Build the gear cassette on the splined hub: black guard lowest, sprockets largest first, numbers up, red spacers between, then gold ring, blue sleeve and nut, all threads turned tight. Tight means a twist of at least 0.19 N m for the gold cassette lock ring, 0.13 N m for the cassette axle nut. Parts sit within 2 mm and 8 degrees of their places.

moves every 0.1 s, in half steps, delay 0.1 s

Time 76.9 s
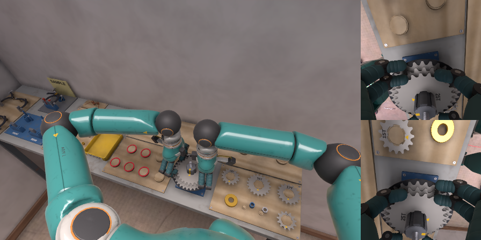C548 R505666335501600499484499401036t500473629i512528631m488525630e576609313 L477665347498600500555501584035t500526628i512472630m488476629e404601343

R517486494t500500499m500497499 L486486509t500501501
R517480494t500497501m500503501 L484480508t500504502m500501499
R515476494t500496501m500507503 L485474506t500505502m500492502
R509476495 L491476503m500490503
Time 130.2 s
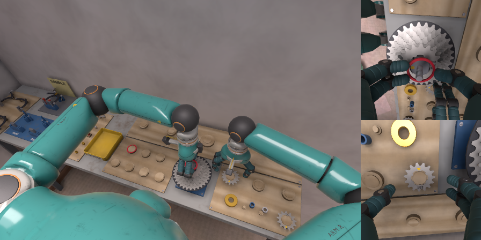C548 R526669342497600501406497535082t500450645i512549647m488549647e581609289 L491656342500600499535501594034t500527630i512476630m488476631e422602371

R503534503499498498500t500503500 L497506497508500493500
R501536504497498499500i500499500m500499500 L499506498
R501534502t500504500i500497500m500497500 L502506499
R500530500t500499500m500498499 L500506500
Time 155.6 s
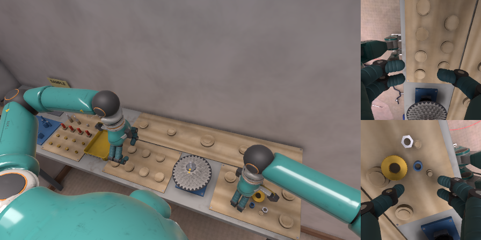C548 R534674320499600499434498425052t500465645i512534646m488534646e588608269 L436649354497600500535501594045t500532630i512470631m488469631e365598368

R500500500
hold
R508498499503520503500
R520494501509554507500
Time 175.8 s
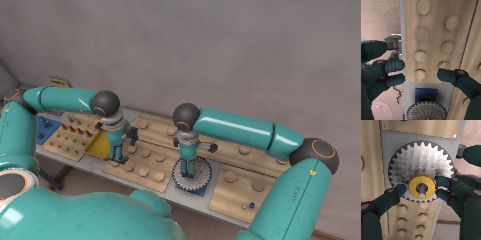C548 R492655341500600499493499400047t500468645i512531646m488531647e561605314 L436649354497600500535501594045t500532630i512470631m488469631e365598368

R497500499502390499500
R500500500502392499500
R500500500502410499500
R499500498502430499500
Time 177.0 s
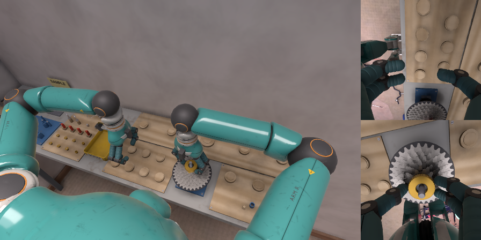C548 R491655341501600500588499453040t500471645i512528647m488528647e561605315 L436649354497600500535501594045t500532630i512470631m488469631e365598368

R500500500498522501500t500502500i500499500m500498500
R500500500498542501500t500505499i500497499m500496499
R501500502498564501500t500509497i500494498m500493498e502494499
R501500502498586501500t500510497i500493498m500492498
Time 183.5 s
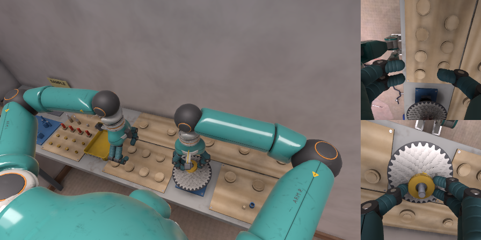C548 R492655341499600500400499505039t500471646i512527647m488527647e562605313 L436649354497600500535501594045t500532630i512470631m488469631e365598368

R502500499500546500500t500514496i500491498m500490498
R500498500498554501500i500490498
R500498500498558501500
R500500500500558500500m500490497
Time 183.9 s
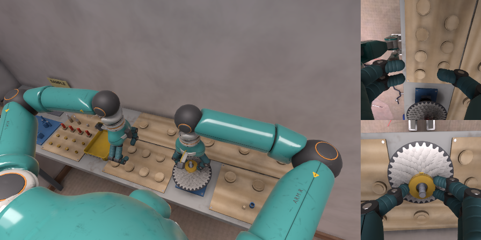C548 R492655341499600500407499537036t500473645i512527646m488526647e562605313 L436649354497600500535501594045t500532630i512470631m488469631e365598368

R500500500500558500500
R500500500498558501500
R500498500498560501500
R500498500498560501500
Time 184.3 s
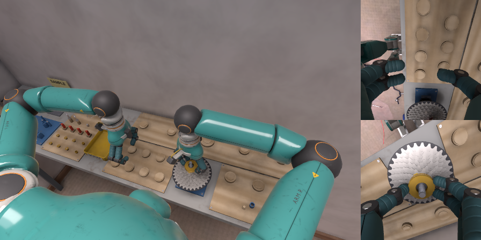C548 R492655341499600501431499573036t500473645i512527646m488526646e562605313 L436649354497600500535501594045t500532630i512470631m488469631e365598368

R500500500500558500500
R500500500500558500500
R500498500498558501500
R498498501498560501500
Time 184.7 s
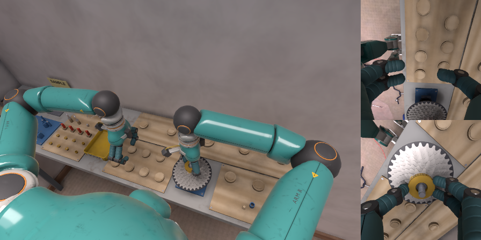C548 R492655340500600502469498595036t500473645i512526646m488526646e562606313 L436649354497600500535501594045t500532630i512470631m488469631e365598368

R498500501498560501500
R500500500500560500500
R501500502500560500500e501492502
R501500502498560501500
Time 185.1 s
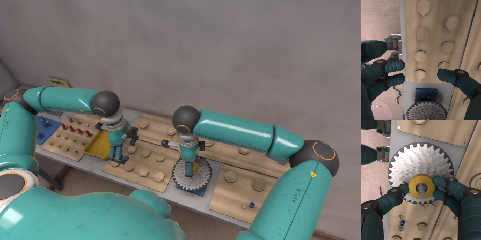C548 R492655340500600502514498599036t500473645i512526646m488526646e561606314 L436649354497600500535501594045t500532630i512470631m488469631e365598368

R501500502498560501500
R501500502498556501500
R499500503500536500500
hold
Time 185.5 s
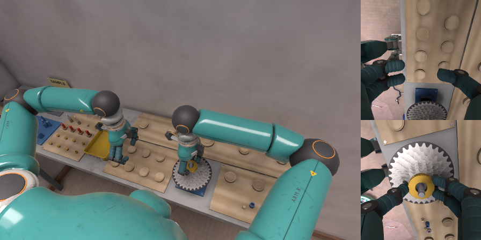C548 R492655341501600501554499584036t500473645i512526646m488525646e561605314 L436649354497600500535501594045t500532630i512470631m488469631e365598368

hold
Rt500510497i500494498m500493498
Rt500504499i500498499m500498499
Rt500499500i500501500m500501500
Rt500498500i500502500m500502500
Rt500497500i500503500m500503500
Rt500496500i500505500m500504500
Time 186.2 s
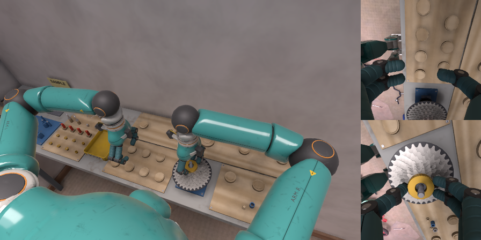C548 R492655341501600501558498581039t500470646i512527646m488527646e561605314 L436649354497600500535501594045t500532630i512470631m488469631e365598368

Rt500495500i500506500m500506500
hold
hold
hold
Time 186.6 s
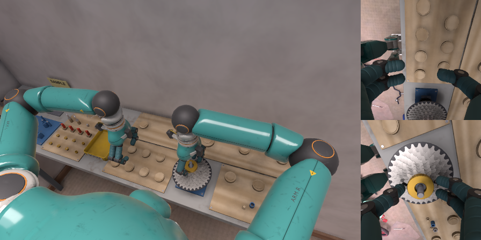C548 R492655341501600501559498581050t500466646i512532646m488532646e561605314 L436649354497600500535501594045t500532630i512470631m488469631e365598368

R499496498m500501501
R499480498
R504460499500498500500
R520448491500486500500
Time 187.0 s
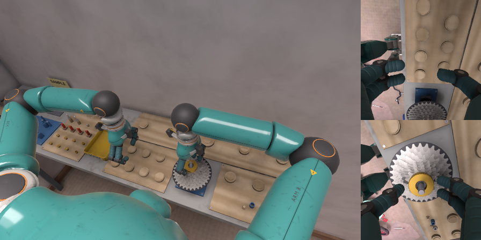C548 R492652341501600501558498581052t500465646i512533646m488534647e561604315 L436649354497600500535501594045t500532630i512470631m488469631e365598368

R539448479500474500500
R563468468500468500500
R579496460500466500500
R582522457502468499500
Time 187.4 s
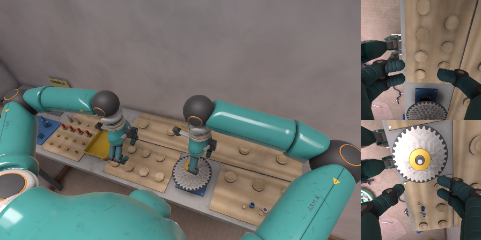C548 R502643335500600501541499591052t500465646i512533646m488534647e568599308 L436649354497600500535501594045t500532630i512470631m488469631e365598368

R578538458502468499500
R574550462499466498500
R572554465499466498500
R572554465501468497500
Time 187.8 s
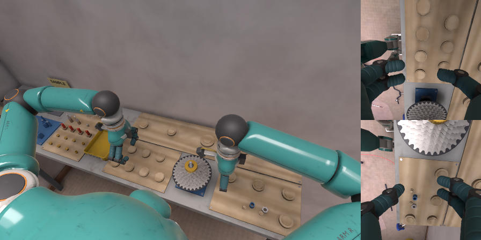C548 R519652326500600501517499599052t500465646i512533646m488534647e581602289 L436649354497600500535501594045t500532630i512470631m488469631e365598368

R570554464501468497500
R566554465500466500500
R561548469500466500500
R549536476501468497500
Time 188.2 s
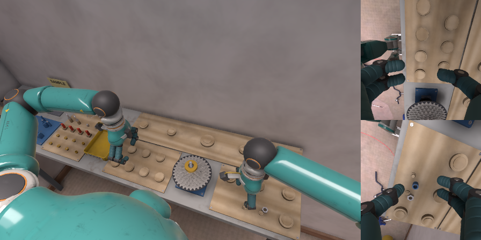C548 R534664318499600501492499600052t500465646i512533646m488534647e588603268 L436649354497600500535501594045t500532630i512470631m488469631e365598368

R532524484501470497500
R514512493500480500500
R506504498
hold
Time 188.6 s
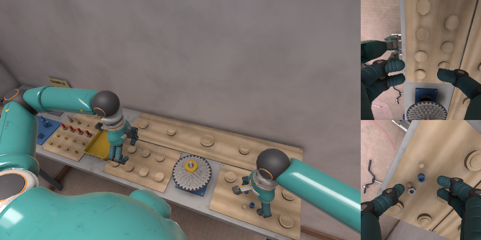C548 R540668315499600501474498597052t500465646i512533646m488534647e590601258 L436649354497600500535501594045t500532630i512470631m488469631e365598368

hold
R498506501t500504500i500497501m500495500
R500512500t500512500i500489501m500488500
R500514500t500512500i500488500m500487500
R501512502t500505500i500496500m500496500
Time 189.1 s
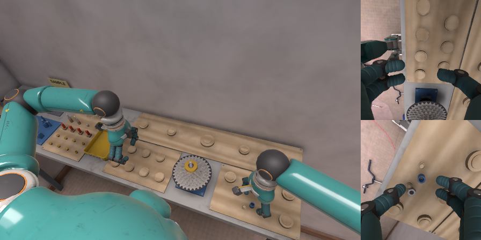C548 R540670315499600501474499597043t500469646i512530647m488529647e590602258 L436649354497600500535501594045t500532630i512470631m488469631e365598368

R503514501t500505499i500496499m500496499
R502514499t500504500i500496500m500496500
R500514500t500504499i500497499m500496499
R501514502t500508497i500494498m500493498
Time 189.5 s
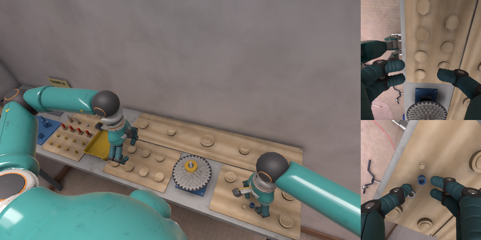C548 R540673315499600501474499597027t500478645i512522646m488522647e590604258 L436649354497600500535501594045t500532630i512470631m488469631e365598368

R501516502t500501500i500499500m500499500
R500518500t500504499i500496499m500496499
R502522499t500498501i500501501m500501501
R502524499t500504499i500497499m500497499
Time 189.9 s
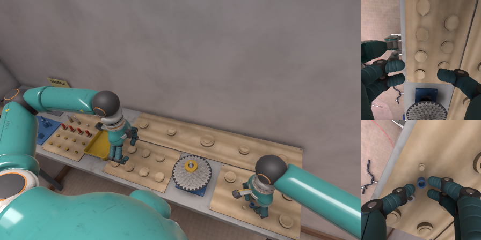C548 R540676315499600501474499597019t500482644i512519646m488517646e590606259 L436649354497600500535501594045t500532630i512470631m488469631e365598368

R500516500t500497501i500501501m500502501
hold
hold
hold
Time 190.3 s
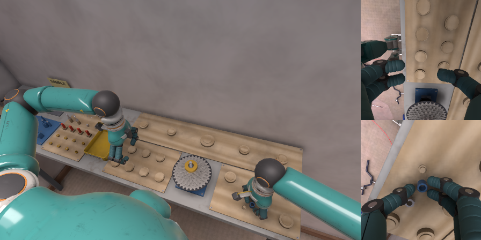C548 R541680315499600501474498597020t500481645i512518646m488518646e590608259 L436649354497600500535501594045t500532630i512470631m488469631e365598368

R499498498
R497496499
hold
hold
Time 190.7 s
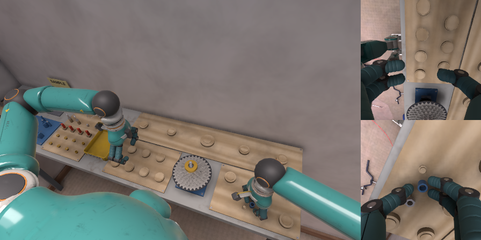C548 R540679315499600501475498597021t500480645i512519646m488518647e590608259 L436649354497600500535501594045t500532630i512470631m488469631e365598368

hold
Rt500504500i500495500m500495500
hold
Ri500495500m500495500
Rt500504501i500495500m500495500
Ri500495500m500495500
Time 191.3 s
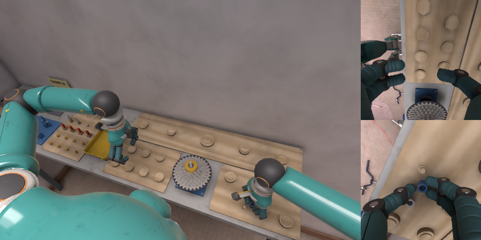C548 R540679315499600501474498597014t500484645i512514646m488514647e590608259 L436649354497600500535501594045t500532630i512470631m488469631e365598368

Rt500504500i500495500m500495500
Rt500501500i500499500m500499500
Rt500505498i500498499m500497499
Ri500497498m500497498
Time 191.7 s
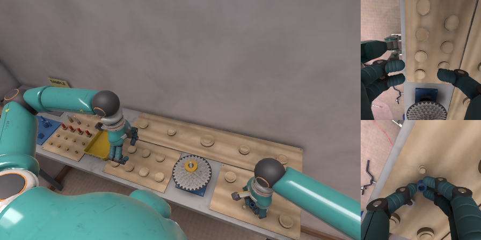C548 R540679315499600501474498597008t500486646i512511647m488511647e590608259 L436649354497600500535501594045t500532630i512470631m488469631e365598368

Rt500506498i500496498m500496498
hold
hold
R500496500
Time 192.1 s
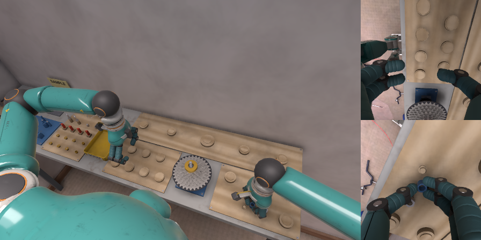C548 R540679315499600501474498597007t500487646i512511646m488510647e590608259 L436649354497600500535501594045t500532630i512470631m488469631e365598368

R500492500
R500482500
R499470503
R484456510499484498500
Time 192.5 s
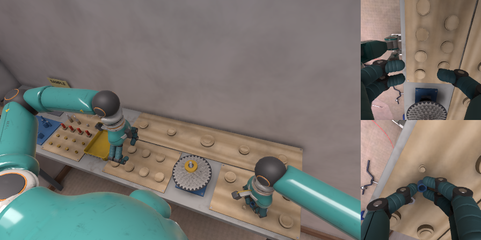C548 R540676315499600501474498597007t500487646i512511646m488510647e590606259 L436649354497600500535501594045t500532630i512470631m488469631e365598368

R462442518499456498500e495486544
R442436528500438500500e489490568
R432434536500434500500
R428436537500432500500
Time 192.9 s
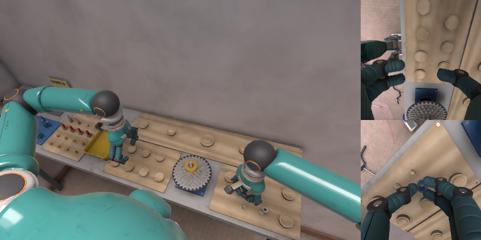C548 R531663320499600501443499582007t500487646i512511646m488510647e588604268 L436649354497600500535501594045t500532630i512470631m488469631e365598368

R426434538500432500500
R426434536500432500500
R425434538500432500500
R423446539500432500500
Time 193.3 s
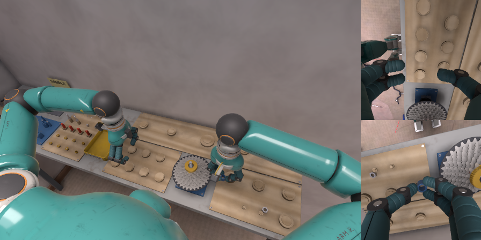C548 R515649328499600500410499543007t500487646i512511646m488510647e581602289 L436649354497600500535501594045t500532630i512470631m488469631e365598368

R416462544501432502500e437484589
R418480543501448502500e438472576
R427494539502476499500e443474559
R446506528e457490539
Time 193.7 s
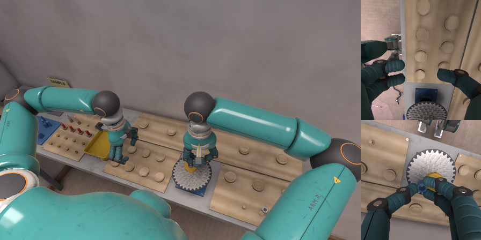C548 R497642338499600499400499501007t500487646i512511646m488510647e568598308 L436649354497600500535501594045t500532630i512470631m488469631e365598368

R475518513
R495520504
hold
R500502500501500502500
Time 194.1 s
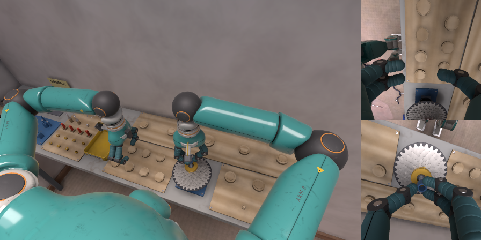C548 R492645341499600500400499500007t500487646i512511646m488510647e562597314 L437649354497600500535501594045t500532630i512470631m488469631e365598368

hold
hold
hold
R502502499
R500504500
